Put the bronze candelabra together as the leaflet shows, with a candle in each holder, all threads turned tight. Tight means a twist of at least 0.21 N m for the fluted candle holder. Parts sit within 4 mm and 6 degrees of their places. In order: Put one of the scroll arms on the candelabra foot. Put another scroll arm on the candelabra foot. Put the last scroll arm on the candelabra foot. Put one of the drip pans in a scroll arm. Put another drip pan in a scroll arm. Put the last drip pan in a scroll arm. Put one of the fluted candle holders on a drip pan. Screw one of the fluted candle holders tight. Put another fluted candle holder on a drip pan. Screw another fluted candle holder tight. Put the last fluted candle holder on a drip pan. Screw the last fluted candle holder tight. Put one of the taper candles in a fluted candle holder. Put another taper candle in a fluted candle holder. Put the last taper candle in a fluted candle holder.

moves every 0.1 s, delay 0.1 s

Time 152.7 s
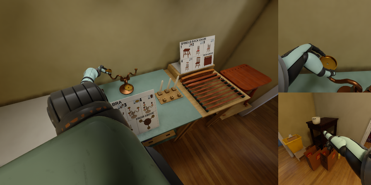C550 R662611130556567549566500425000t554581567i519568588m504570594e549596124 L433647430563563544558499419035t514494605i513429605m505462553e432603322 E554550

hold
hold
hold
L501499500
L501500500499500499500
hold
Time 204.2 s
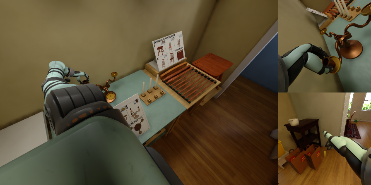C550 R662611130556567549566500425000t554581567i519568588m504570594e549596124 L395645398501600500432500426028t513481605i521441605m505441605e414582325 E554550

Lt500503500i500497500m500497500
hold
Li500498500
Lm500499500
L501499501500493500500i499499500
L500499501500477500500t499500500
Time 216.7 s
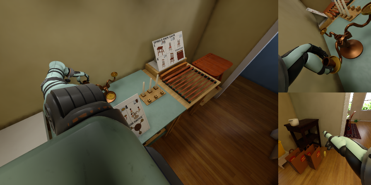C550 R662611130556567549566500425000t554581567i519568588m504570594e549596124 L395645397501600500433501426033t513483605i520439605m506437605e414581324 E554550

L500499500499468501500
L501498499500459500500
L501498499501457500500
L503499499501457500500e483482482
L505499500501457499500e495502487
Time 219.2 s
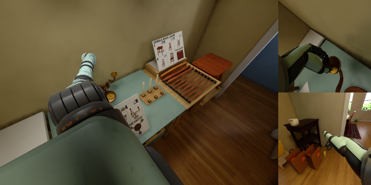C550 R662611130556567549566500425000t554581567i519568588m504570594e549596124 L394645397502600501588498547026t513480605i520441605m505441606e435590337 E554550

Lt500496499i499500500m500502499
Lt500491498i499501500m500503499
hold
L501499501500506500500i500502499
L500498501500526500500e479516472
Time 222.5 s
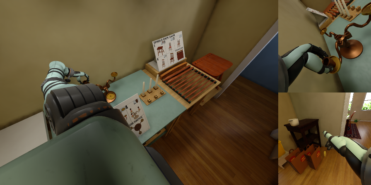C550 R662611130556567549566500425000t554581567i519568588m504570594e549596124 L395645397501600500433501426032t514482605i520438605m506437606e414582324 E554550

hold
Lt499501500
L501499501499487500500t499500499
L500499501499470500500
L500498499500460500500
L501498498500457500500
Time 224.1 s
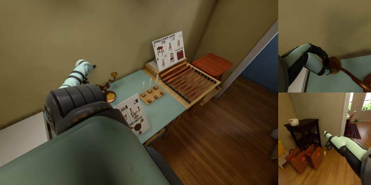C550 R662611130556567549566500425000t554581567i519568588m504570594e549596124 L394645398502600502598498483034t513484604i520438605m506437606e423597321 E554550

L502500501498447500500
L503499500498459500500
L503499498498481500500
hold
hold
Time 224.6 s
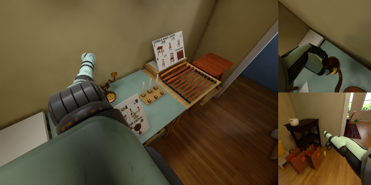C550 R662611129556567549566500425000t554581567i519568588m504570594e549596124 L394646397502600501588498548034t513484604i520438605m506437606e436589337 E554550

hold
hold
Lt500498500i500503500m500503500
Lt500496500i500505500m500506500
Lt500496500i500505500
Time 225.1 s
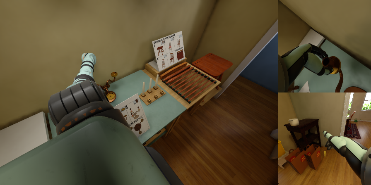C550 R662611130556567549566500425000t554581567i519568588m504570594e549596124 L394645397502600501588498548032t513483604i520439605m505439606e436589338 E554550

Lt500496500i500505500m500506500
Lt500496500i499500500m500500499
Lt500501500i500501500m500502499
Lt500497499i500503499m500503498
Lt500493499i500505499m500506499
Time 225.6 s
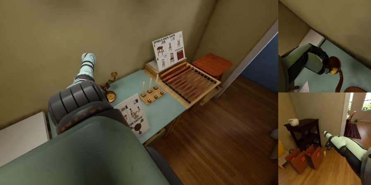C550 R662611130556567549566500425000t554581567i519568588m504570594e549596124 L394645397502600501588498548026t513481604i520442605m506442605e436589338 E554550

L501499500500504500500t501492499i499505499
L501498501500522500500m500506499e482517474
L501498500501542500500
L500499498501551500500t500492498
L500499498501552500500t499492498
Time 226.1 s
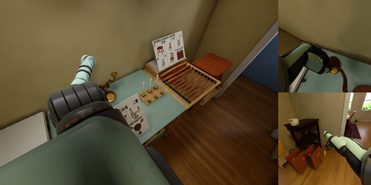C550 R662611130556567549566500425000t554581567i519568588m504570594e549596124 L394645398501600500600499497024t514480605i520443605m506444606e424596322 E554550

L501499499500552500500
L501499500500553499500
L501499500501553499500e466475471
L502499500501553499500
L502499500501551499500
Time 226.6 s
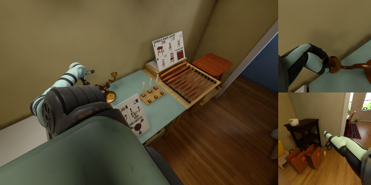C550 R662611130556567549566500425000t554581567i519568588m504570594e550596124 L395646397501600499551498414024t513479604i520443605m506443606e406586305 E554550

L501499500501549499500
L500498501501547499500e500495506
L500498502501547500500
L500498502501546500500
L500498501501544499500
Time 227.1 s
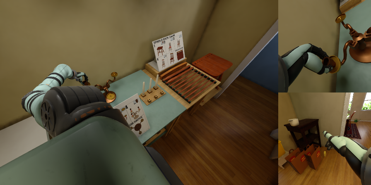C550 R662612130556567549566500425000t554581567i519568588m504570594e550596124 L394646397500600499464499407024t514480604i520443605m506443606e407584311 E554550

L501498501501539499500
L502498501501523500500t498493498
hold
hold
hold
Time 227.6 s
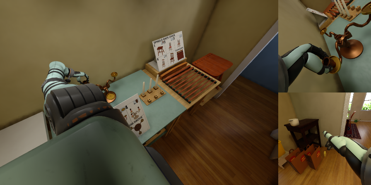C550 R662612130556567549566500425000t554581567i519568588m504570594e549596124 L395646397501600501432501426024t513480604i520443605m506444606e414582324 E554550

hold
Lt499494499i500503499m500503498
Lt500498500i500501500m500501500
Lt500501500i500499500m500499500
Lt500501500i500498500m500499500
Lt500502500i500498500m500498500
Lt500502500i500497500m500497500
Lt500503500i500497500m500497500
Lt500502500i500497500m500495500
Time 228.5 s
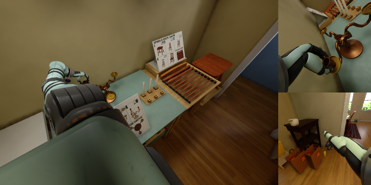C550 R662612130556567549566500425000t554581567i519568588m504570594e549596124 L395646398500600500433501426031t513483604i520440605m506440606e414582324 E554550

Lt500501500m500497500
hold
L501499500499496500500i500499500
L500499500499480500500
L499498500499465500500
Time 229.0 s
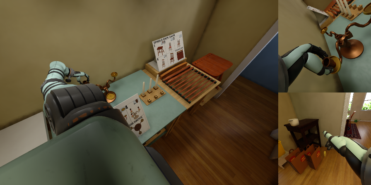C550 R662611129556567549566500425000t554581567i519568588m504570594e549596124 L394646398500600499443499418034t513484604i520438605m506437606e411584318 E554550

L500498498500458500500
L501499498501454500500
L504499499501453499500e489498478
L505500500500452499500e504519487
L502499502500449500500e513526497
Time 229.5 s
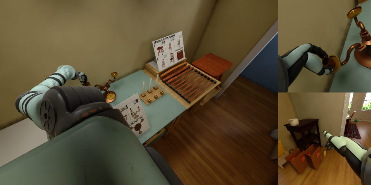C550 R662611130556567549566500425000t554581567i519568588m504570594e550596125 L395646397502600498526498403035t513484604i520437605m506437606e404585305 E554550

L500498502500448501500
L500498501500447501500
L500500500499447501500
L500499501499447501500
L501499501498447501500
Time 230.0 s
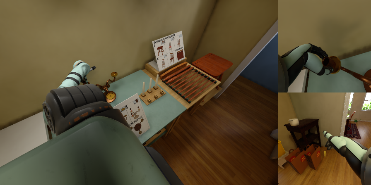C550 R662611130556567549566500425000t554581567i519568588m504570594e549596124 L394645398503600502595498470035t513484604i520437605m506437606e418596315 E554550

L502499501498447501500
L502499501498447501500
L502499500497456501500
L503499498497477501500
hold
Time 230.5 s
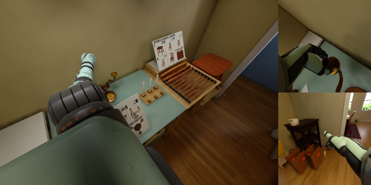C550 R662611129556567549566500425000t554581567i519568588m504570594e549596123 L394645397501600501588498548035t513484604i520437605m506437606e436590337 E554550

L501498498499499500500
hold
hold
Lt499496500i500505500m500506499
Lt499495500
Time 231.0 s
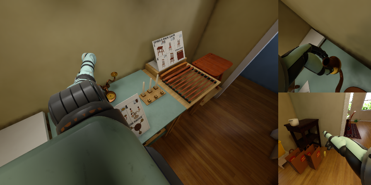C550 R662611130556567549566500425000t554581567i519568588m504570594e549596124 L394645397501600500587499549033t513484604i520438605m506438606e437589338 E554550

Li500505500m500506500
L500499500t500496500i500501500
Lt500499500m500499500
Lt501497499i500503499m500502499
Lt501493498i499505499m499504498
Lt501492498i499505499
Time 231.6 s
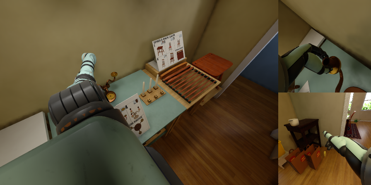C550 R662611130556567549566500425000t554581567i519568588m504570594e549596124 L394645397501600500587499549025t513480604i520442605m506442605e437589338 E554550

L500499500501508500500i499505499m500504499
L500499501501529500500t501492499m500504499
L500498500501546500500e465524452
L500498498501552500500
L500499498500553500500
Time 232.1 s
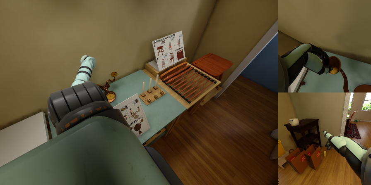C550 R662611130556567549566500425000t554581567i519568588m504570594e549596124 L394645398501600501600499492024t514479604i520443605m505443605e424598321 E554550

L500500499500553500500
L501499500501553499500t498492498
L501499500501553499500
L501499501501552499500
L501499500501550499500
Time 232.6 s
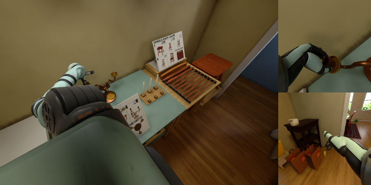C550 R662611130556567549566500425000t554581567i519568588m504570594e549596124 L395646398501600499546499411024t512479604i520442605m505443605e406588305 E554550

L500499500501548499500
L499498501501547500500
L499498502501547500500
L500498502501546500500
L500498502501544499500
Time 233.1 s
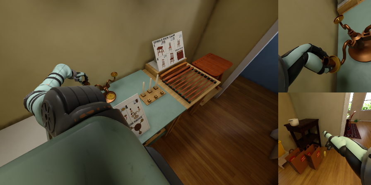C550 R662611130556567549566500425000t554581567i519568588m504570594e549596124 L394646397500600499460499409024t513479604i520442605m505443605e408585312 E554550

L501498501501535499500
L502498500501517500500
L502498500500505500500
L501498500499501500500
hold
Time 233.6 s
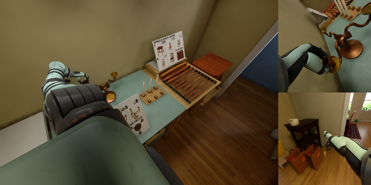C550 R662611130556567549566500425000t554581567i519568588m504570594e549596124 L395646397501600500433501426024t513479604i520443605m505443605e415582324 E554550

L501498500
Lt499496499i500502499m500502499
Lt500499500i500501500m500501500
Lt500501500i500499500m500499500
Lt500501500i500498500m500498500
Lt500502500i500497500m500497500
Lt500503500i500497500m500497500
Lm500497500
Li500498500
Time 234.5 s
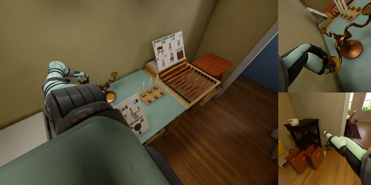C550 R662611130556567549566500425000t554581567i519568588m504570594e549596124 L395645397501600500433501426031t513482604i520439605m505439605e415582325 E554550

hold
hold
L500499501500492501500
L500499501499475501500
L501498499500462500500
L501498498501455500500
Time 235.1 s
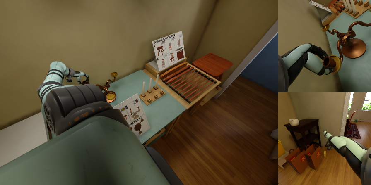C550 R662611129556567549566500425000t554581567i519568588m504570594e549596124 L394646397500600498454498411033t513483604i520437605m505438605e408584312 E554550

L502498499501453499500e481489474
L504499500501453499500e493501483
L503499501500453500500e504514492
L501499502500452500500
L500499502501456500500
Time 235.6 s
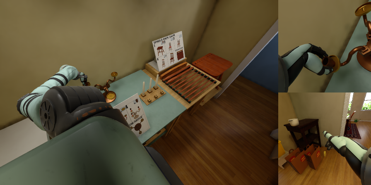C550 R662611130556567549566500425000t554581567i519568588m504570594e550596124 L395645397502600499540498408033t513484604i520437605m505438605e405586305 E554550

L500498501501474501500
L500498500500491501500
hold
L501499500
hold
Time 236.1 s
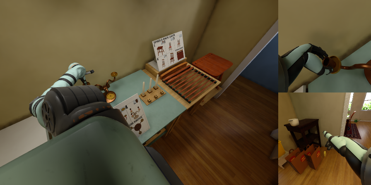C550 R662611130556567549566500425000t554581567i519568588m504570594e549596124 L394645397502600501567499426033t513484604i520437605m505438605e408590306 E554550

hold
hold
L502500501
hold
L501499501
hold
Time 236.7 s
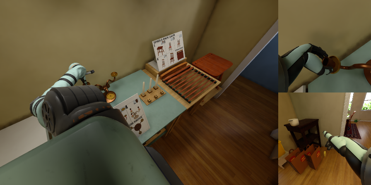C550 R662611130556567549566500425000t554581567i519568588m504570594e549596124 L395646398502600500567499426033t513484604i520437605m505438605e408590307 E554550

Lt500499500i500501500
Lt500495500i500505500m500505500
hold
Lt500495500i500505500m500505500
Lt500501500i500505500m501500500
Li500505500
Lt500497499i499501499m500502499
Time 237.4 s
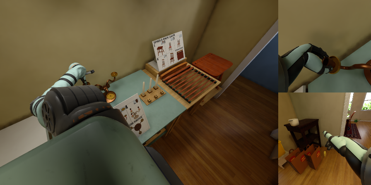C550 R662611130556567549566500425000t554581567i519568588m504570594e549596124 L395646398501600500567499426026t513481605i521444606m506441605e408590307 E554550

Lt501491498i499502499m500504499
Lt501493499i499500499
L501498500500512500500i500501500m500502500
L501499500500531500500m500503499
L501499500500543500500t500494499i500503500
L500498500500546500500t499494499i499504499m500504499
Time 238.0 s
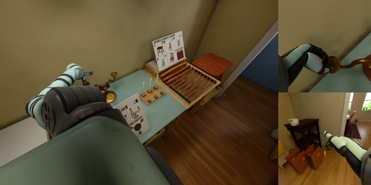C550 R662611130556567549566500425000t554581567i519568588m504570594e549596124 L395646397501600499541499409024t514479604i520442605m505442605e404584304 E554550

L499498500501545500500t499493499i499505499m500505499
L500498501501545500500
L500498502501546500500t498492498
L500499502501546500500
L501498501501534499500t497492498
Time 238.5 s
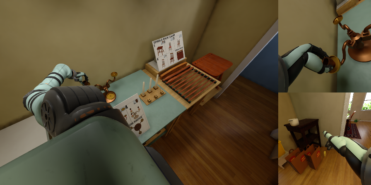C550 R662611130556567549566500425000t554581567i519568588m504570594e549596124 L394646398500600499457499410024t515479605i520443605m506442606e409584316 E554550

L501498500500516499500
L501498500
hold
Lt497493498i500504499
Lt499497499i500502499m500502499
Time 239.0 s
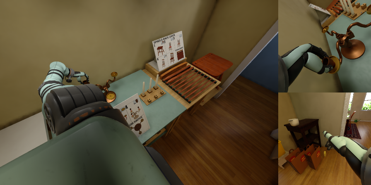C550 R662611130556567549566500425000t554581567i519568588m504570594e549596124 L395646397501600500438501421024t514479604i520443605m506442606e412583321 E554550

Lt501500500i499500500m500500499
Lt500501500i500499500m500499500
Lt500501500i500498500m500498500
Lt499502500i500497500m500497500
Lt500503500i500496500m500496500
Lt500504500
Lt500502500i500497500
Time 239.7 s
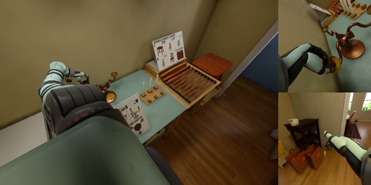C550 R662611130556567549566500425000t554581567i519568588m504570594e549596124 L395645398501600500438500421031t514483604i520439605m506438605e412583321 E554550

Lt499501500i500499500
hold
L500499500500487501500
L500499500499466501500t499500500
L500498499500455500500e476497461
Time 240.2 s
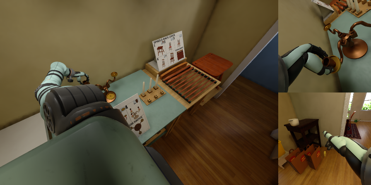C550 R662611129556567549566500425000t554581567i519568588m504570594e549596124 L394646397500600498459498409034t514484604i520437605m506437605e408584312 E554550

L501498498501453500500e481490472
L503499499501453499500e491498482
L504500501501453499500
L503499503500452500500
L501499502500451501500e517523509
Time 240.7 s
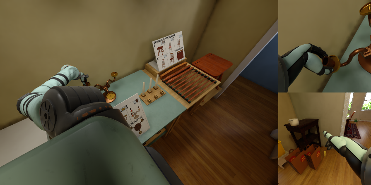C550 R662611130556567549566500425000t554581567i519568588m504570594e550596124 L395646398502600499546498411035t513484604i520437605m506437605e405585305 E554550

L500499501500450501500
L500499501499450501500
L501499501499451501500
L502498501499451501500
L502499500498462501500
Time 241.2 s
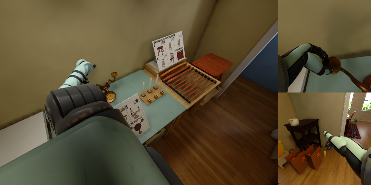C550 R662611130556567549566500425000t554581567i519568588m504570594e549596124 L394646398502600501599498485035t513484604i520437605m506437605e421596319 E554550

L503499500498482501500
hold
hold
hold
L500499499
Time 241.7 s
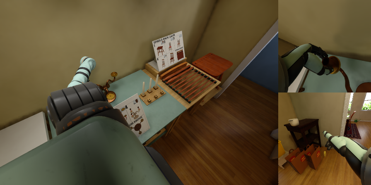C550 R662611130556567549566500425000t554581567i519568588m504570594e549596124 L395646398501600500600499501035t513484604i520437605m506437605e425596323 E554550

Lt500497500i500503500m500503500
Lt500495500i500505500m500506500
Li500505500
Lt500495500i500506500m500506500
Lt500496500i500506500m500500499
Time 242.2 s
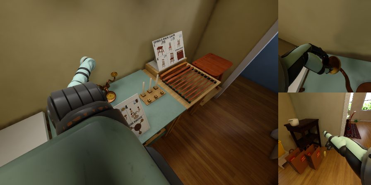C550 R662611130556567549566500425000t554581567i519568588m504570594e549596124 L394646397501600500600499501026t513480605i520442606m506442606e425596323 E554550

Lt500497499i500502499m500502499
Lt500493498i499503499m500504498
hold
L501499500500503500500t500495499
L501499501501522500500
L501498501501542500500t500495499e465490466
